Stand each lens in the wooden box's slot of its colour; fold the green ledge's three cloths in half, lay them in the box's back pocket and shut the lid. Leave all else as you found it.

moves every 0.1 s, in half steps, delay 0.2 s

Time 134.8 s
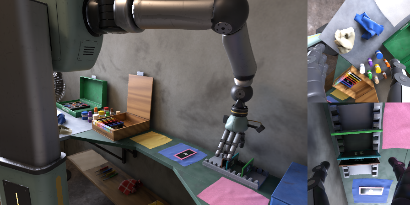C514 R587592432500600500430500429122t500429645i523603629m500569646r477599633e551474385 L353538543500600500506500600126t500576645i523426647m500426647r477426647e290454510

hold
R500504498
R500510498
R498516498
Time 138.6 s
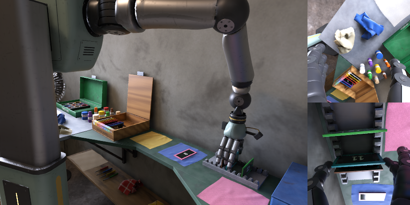C514 R586598432500600500429500429103t500437645i523582644m500557647r477579645e553473391 L353538543500600500506500600126t500576645i523426647m500426647r477426647e290454510

R498468498
R500466498
R500464498
R498466498
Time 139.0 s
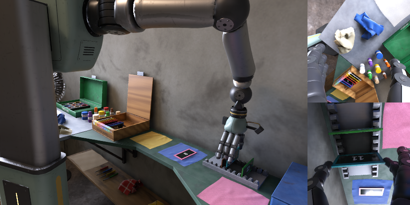C514 R586592432500600500429500429103t500437645i523582644m500557647r477579645e552472387 L353538543500600500506500600126t500576645i523426647m500426647r477426647e290454510

R496464501
R494452501500498500500
R480452512
R457466528
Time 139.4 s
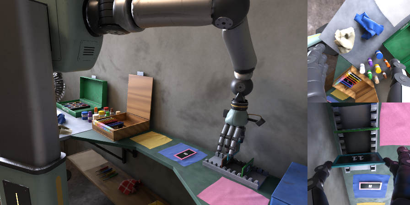C514 R586585432500600500429500429103t500437645i523582644m500557647r477579645e550471383 L353538543500600500506500600126t500576645i523426647m500426647r477426647e290454510

R441482541
R436494544
R436498544
R434498547e509508521
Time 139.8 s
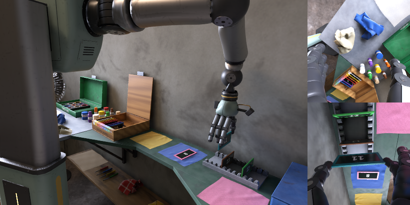C514 R577578439500600500430500429103t500437645i523582644m500557647r477579645e549470381 L353538543500600500506500600126t500576645i523426647m500426647r477426647e290454510

R434498545e514508526
R434498545e514506530
R436500544e516508535
R434500547
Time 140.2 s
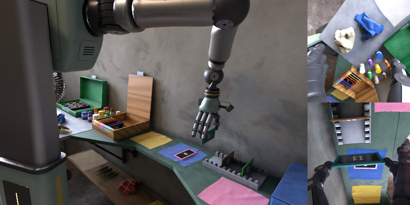C514 R563578449500600500430500429103t500437645i523582644m500557647r477579645e551471385 L353538543500600500506500600126t500576645i523426647m500426647r477426647e290454510

R434498545
R435498542
R433498543
R433498541
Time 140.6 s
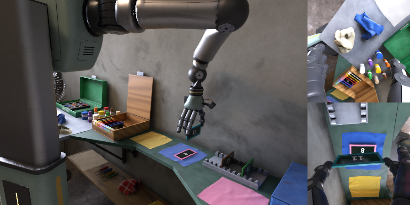C514 R548578460500600500430500429103t500437645i523582644m500557647r477579645e555472394 L353538544500600500506500600126t500576645i523426647m500426647r477426647e290454510

R432500543
R432500543
R431498541
R433498539e509504580
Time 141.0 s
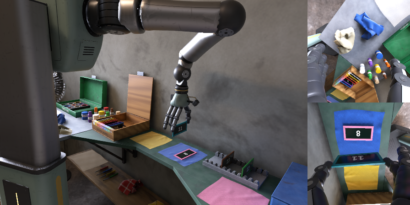C514 R534579469500600500430500429103t500437645i523582644m500557647r477579645e558474407 L353538543500600500506500600126t500576645i523426647m500426647r477426647e290454510

R431498539e506500587
R433498539e500504588
R430500537500500502500e494504589
R430500537e487510591
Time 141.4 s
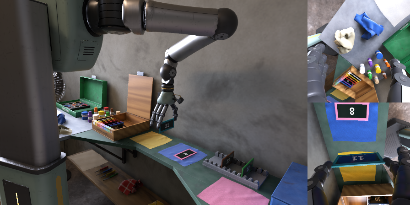C514 R519578478500600500430500429103t500437645i523582644m500557647r477579645e560475425 L353538544500600500506500600126t500576645i523426647m500426647r477426647e290454510

R430498535e483508592
R428498536
R428498536
R427500534
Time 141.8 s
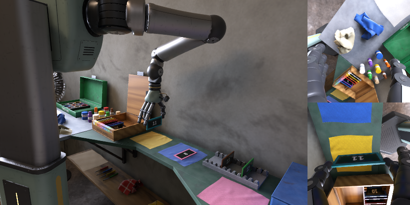C514 R504579487500600499430500429103t500437645i523582644m500557647r477579645e558477445 L353538544500600500506500600126t500576645i523426647m500426647r477426647e290454510

R429500531
R427500532e455500587
R427500532e449494587
R427498534e444488583
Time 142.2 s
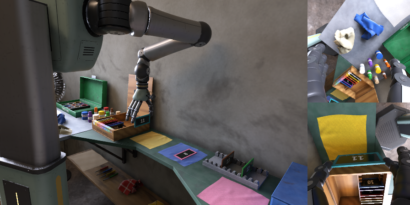C514 R488579495500600499430500429103t500437645i523582644m500557647r477579645e550479464 L352538544500600500506500600126t500576645i523426647m500426647r477426647e290454510

R429500531e441484578
R429500531e439492570
R429502533500500502500
R434508535
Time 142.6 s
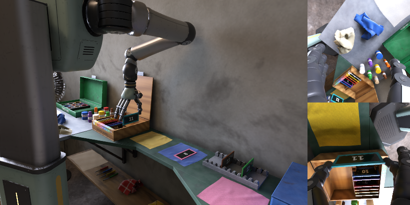C514 R473579502501600499430500429103t500437645i523582644m500557647r477579645e538477483 L352538544500600500506500600126t500576645i523426647m500426647r477426647e290454510

R443514531
R454520526
R466518522
R479514515
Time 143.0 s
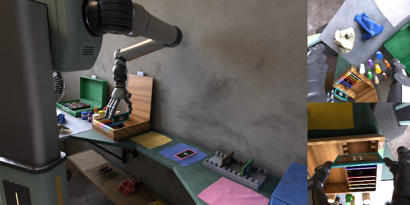C514 R459582510500600499430500429103t500437645i523582644m500557647r477579645e525480494 L352538544500600500506500600126t500576645i523426647m500426647r477426647e290454510

R490506508
R496502501
hold
hold
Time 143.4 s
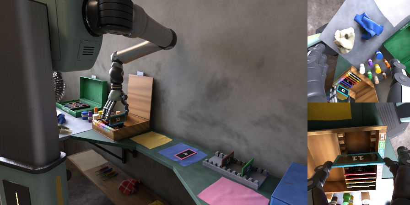C514 R455585514500600499430500429103t500437645i523582644m500557647r477579645e519482498 L352538544500600500506500600126t500576645i523426647m500426647r477426647e290454510

hold
R502498498
hold
R505498497
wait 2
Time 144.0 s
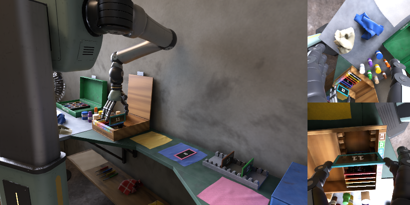C514 R455585513500600500430500429103t500437645i523582644m500557647r477579645e519483498 L352538544500600500506500600126t500576645i523426647m500426647r477426647e290454510

hold
R500500498
R498502498
R498504498500502500500
R500506498
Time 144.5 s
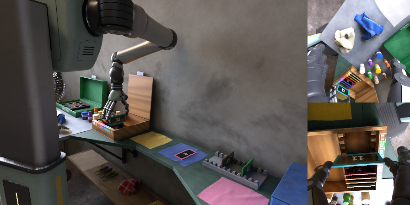C514 R455585513500600500430500429103t500437645i523582644m500557647r477579645e519483498 L352538544500600500506500600126t500576645i523426647m500426647r477426647e290454510

R501508496
R501510496
R502510498
R502508498
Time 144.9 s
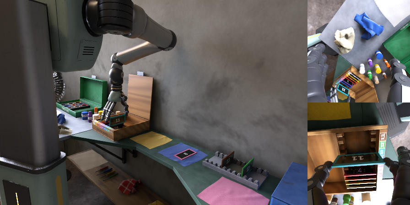C514 R455586513500600499429500429103t500437645i523582644m500557647r477579645e518484498 L352538544500600500506500600126t500576645i523426647m500426647r477426647e290454510

R502508498
R502510498
R502510498
R500508498
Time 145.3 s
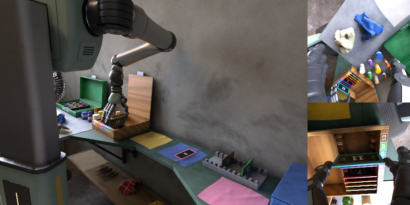C514 R455589513500600500429500429103t500437645i523582644m500557647r477579645e518485498 L352538544500600500506500600126t500576645i523426647m500426647r477426647e290454510

R500508498
R502508498
R502508498
R502508498
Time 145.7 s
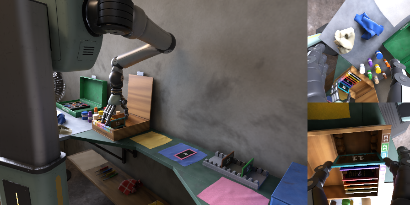C514 R454591514500600500429500429103t500437645i523582644m500557647r477579645e518487498 L352538544500600500506500600126t500576645i523426647m500426647r477426647e290454510

R502510498
R502510498
R502506498
hold
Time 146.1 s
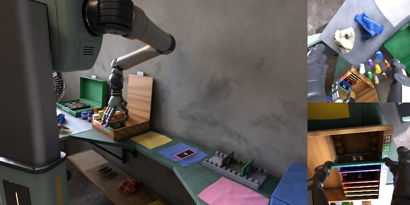C514 R455593514500600500429500429103t500437645i523582644m500557647r477579645e517488498 L352538544500600500506500600126t500576645i523426647m500426647r477426647e290454510

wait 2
Rt500505501m500493501
Rt500499500m500500501
Rm500501500
Rt500499500
Rt500499500m500501500
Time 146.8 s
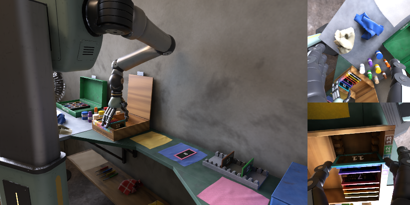C514 R455594514500600500429500429106t500436645i523582644m500559647r477579645e517489497 L352538544500600500506500600126t500576645i523426647m500426647r477426647e290454510

Rt500499500
Rt500495501i500501499m500505500r500502499
Rt500493501i500511493m500510500r500512493
Ri500512492r500515491
Rt500497500i500513491m500505500r500516490
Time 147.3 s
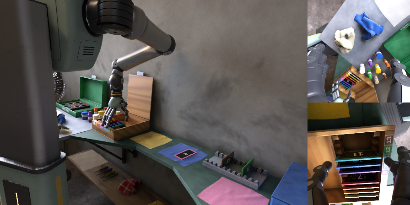C514 R455594514500600500429500429110t500433645i523582644m500561647r477579645e517489497 L352538544500600500506500600126t500576645i523426647m500426647r477426647e290454510

R501496496t500500499i500512491r500514490
R501482496t500501500i500509493e499484504
R502468498i500507495r500506495
R507450494502498500500
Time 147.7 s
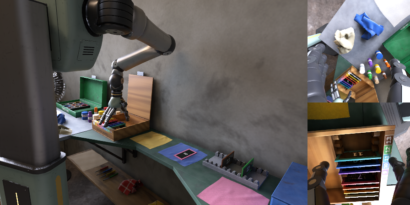C514 R455594513500600500429500429124t500428645i523595635m500570647r477596635e517489497 L352538544500600500506500600126t500576645i523426647m500426647r477426647e290454510

R520440488r500502498
R548452474
R577474459
R588488453
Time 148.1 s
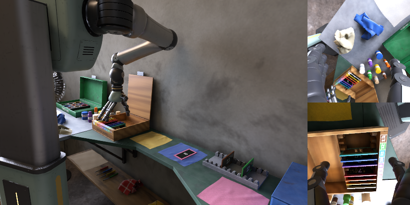C514 R456584513500600501430500429123t500429645i523602629m500570647r477602630e520482497 L352538544500600500506500600126t500576645i523426647m500426647r477426647e290454510

R592494452e573482431
R590496452
R588494453500500498500
R590494452
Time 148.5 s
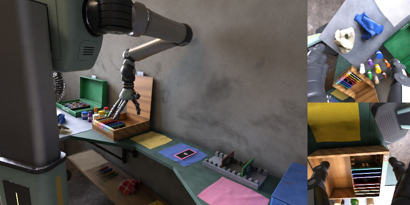C514 R474581503500600501430500429123t500429645i523602630m500570647r477602629e537477484 L353538544500600500506500600126t500576645i523426647m500426647r477426647e290454510

R590496452
R588496451e552484397
R591496448
R589496448
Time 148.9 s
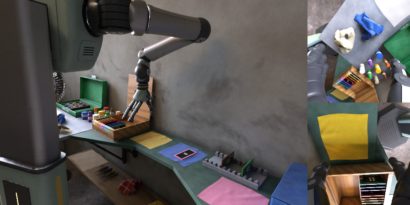C514 R493580493500600500430500429123t500429645i523602630m500570647r477602629e551475463 L352538544500600500506500600126t500576645i523426647m500426647r477426647e290454509

R589496446
R585496449500500498500
R583496448
R584498445
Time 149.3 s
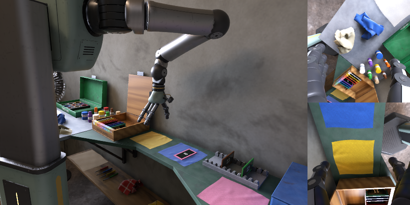C514 R513579482500600500430500429123t500429645i523602630m500570647r477602629e559473436 L353538544500600500506500600126t500576645i523426647m500426647r477426647e290454510

R584498445
R586498441
R581500440
R581500440
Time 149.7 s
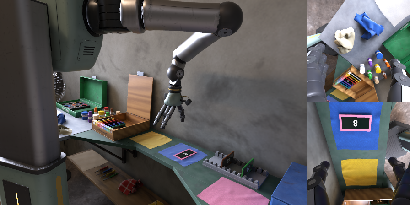C514 R531579471500600501430500429123t500429645i523602630m500570647r477602629e559473412 L353538544500600500506500600126t500576645i523426647m500426647r477426647e290454510

R580500442e472510428
R579500440
R579502438
R578502436498500498500
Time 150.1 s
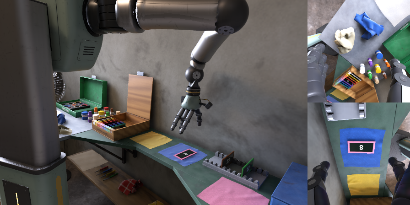C514 R549579458500600501430500429123t500429645i523602630m500570647r477602629e554474392 L353538543500600500506500600126t500576645i523426647m500426647r477426647e290454510

R579502438
R577500441e484504473
R577500439e484506475
R577500439e490500484
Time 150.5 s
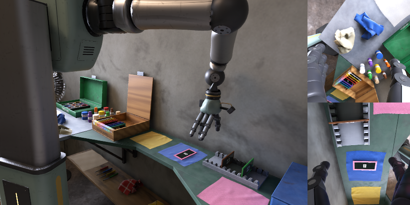C514 R567580445500600500430500429123t500429645i523602630m500570647r477602629e549474382 L353538543500600500506500600126t500576645i523426647m500426647r477426647e290454510

R577504439e497498495
R575510441e500498502
R570520444e506500511
R550536457
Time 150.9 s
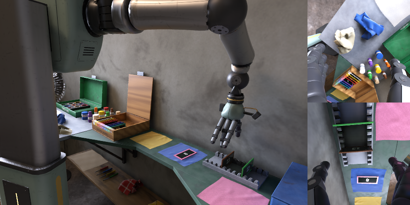C514 R584580432500600500430500429123t500429645i523602630m500570647r477602629e547475378 L353538543500600500506500600126t500576645i523426647m500426647r477426647e290454510

R531546473
R517540484
R506526491
R501512494i500500499
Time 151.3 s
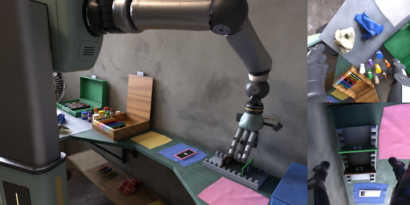C514 R596588422500600500430500429123t500429645i523602630m500570647r477602629e549475382 L353538543500600500506500600126t500576645i523426647m500426647r477426647e290454510

hold
R498498498i500501499
hold
hold
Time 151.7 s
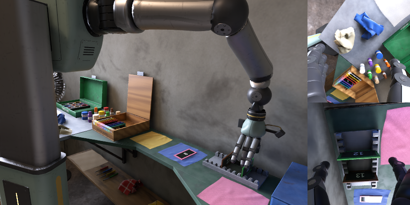C514 R598592421500600500430500429123t500429645i523601630m500570647r477602629e550475384 L353538543500600500506500600126t500576645i523426647m500426647r477426647e290454510

hold
R496498501
R494498499
hold
R498496498
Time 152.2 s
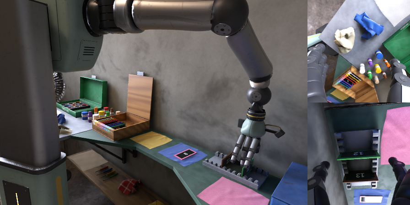C514 R597592421500600500430500429123t500429645i523603629m500570647r477602629e550475384 L353538543500600500506500600126t500576645i523426647m500426647r477426647e290454510

hold
hold
R498504498
R498510500e509494514
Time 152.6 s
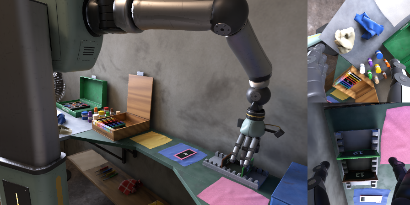C514 R597592421500600500430500429123t500429645i523603629m500570647r477602629e550475384 L353538543500600500506500600126t500576645i523426647m500426647r477426647e290454510

R498516500e510492518
R498520498500502502500e511494522
R500522498
R500520498
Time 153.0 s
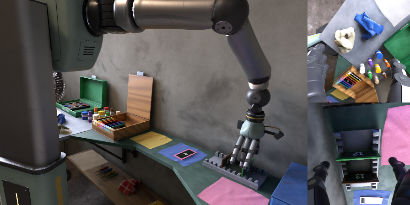C514 R597594421500600500430500429123t500429645i523603629m500570647r477602629e551474386 L353538543500600500506500600126t500576645i523426647m500426647r477426647e290454510

R498514500
R496510499
hold
R498500498
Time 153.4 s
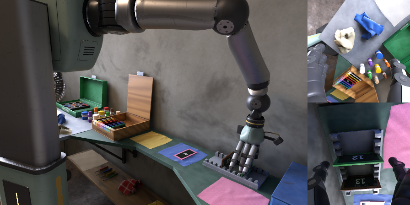C514 R597599421499600500429499430123t500429645i523603629m500570647r477602629e553474390 L353538543500600500506500600126t500576645i523426647m500426647r477426647e290454510

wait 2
Rt500501500m500498500
Rt500505500m500495500
Rt500508500m500492500
Rt500510500m500490500
Rt500509499m500495500
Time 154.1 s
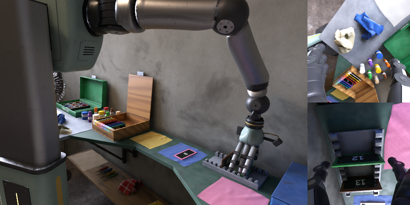C514 R597600421499600500429500429120t500430646i523603629m500567647r477602629e553474391 L353538543500600500506500600126t500576645i523426647m500426647r477426647e290454510

Rt500507499m500496500
Rt500496500i500499501m500496501
Rt500499502i500496503m500489502r500497503
Rt500503502i500494505m500484502r500494505
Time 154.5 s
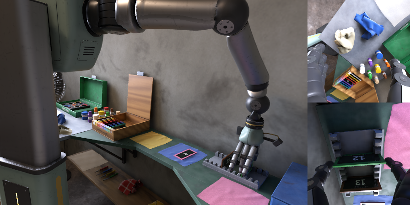C514 R597600421500600500429500429105t500439645i523603629m500561646r477602629e553474391 L353538543500600500506500600126t500576645i523426647m500426647r477426647e290454510

Rt500508502i500494505m500487501r500494505
Rt500512501i500494505m500487500r500494505
Ri500494505r500494505
Ri500493505r500493505
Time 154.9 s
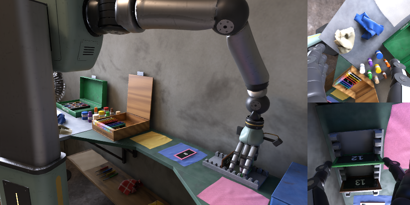C514 R597599421500600500429500429104t500435646i523598633m500557647r477598633e553474391 L353538543500600500506500600126t500576645i523426647m500426647r477426647e290454510

Rt500509501i500493504m500486501r500493505
Ri500493504m500485501r500493504
Ri500493504r500493504
Ri500493504r500494504
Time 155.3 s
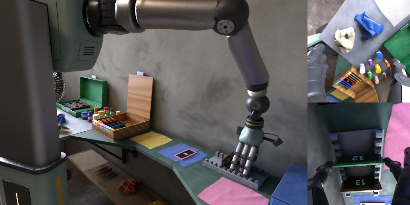C514 R597600421499600500429500429103t500437645i523590639m500558647r477591638e553474391 L353538543500600500506500600126t500576645i523426647m500426647r477426647e290454510

Ri500493504r500494503
hold
Ri500496502r500498501
Rr500497501
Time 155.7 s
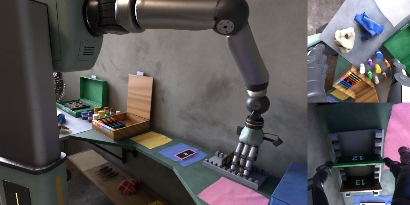C514 R597600421499600500429500429103t500437645i523582643m500558647r477584643e553474391 L353538543500600500506500600126t500576645i523426647m500426647r477426647e290454510

R498496498
R498494498e500490502
R498490498
R498484498
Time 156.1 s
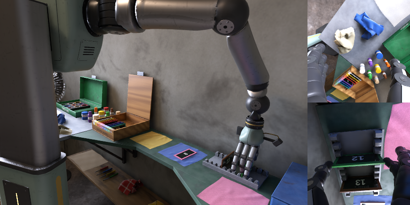C514 R597599421499600500429500429103t500437645i523579645m500558647r477579645e553474391 L353538543500600500506500600126t500576645i523426647m500426647r477426647e290454510

R500480500
R498476498
R498470500
R498466498
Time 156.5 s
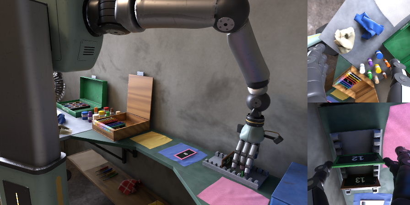C514 R597597421500600500429500430103t500437645i523579645m500558647r477578645e553473390 L353538543500600500506500600126t500576645i523426647m500426647r477426647e290454510

R498464498
R498466498
R498466498
R494456501500498498500
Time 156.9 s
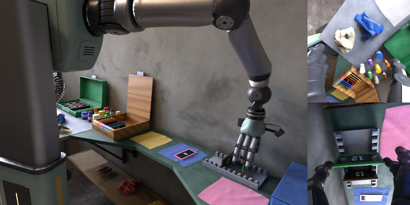C514 R597590421500600500429500430103t500437645i523579645m500558647r477578645e551471386 L353538543500600500506500600126t500576645i523426647m500426647r477426647e290454510

R487450507
R468460521
R449476538
R438490546
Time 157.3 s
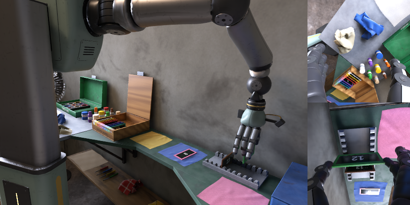C514 R596581422500600500430500429103t500437645i523579645m500558647r477578645e549469381 L353538543500600500506500600126t500576645i523426647m500426647r477426647e290454510

R435496549
R436498546
R436498546e506508509
R434500547e508510510
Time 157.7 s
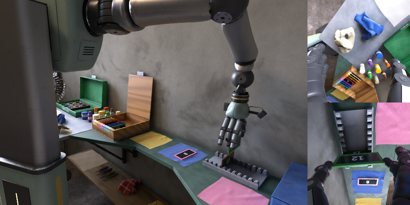C514 R584578432501600500430500429103t500437645i523579645m500558647r477578645e548469380 L353538543500600500506500600126t500576645i523426647m500426647r477426647e290454510

R432500547
R434498547
R437498548
R437498548
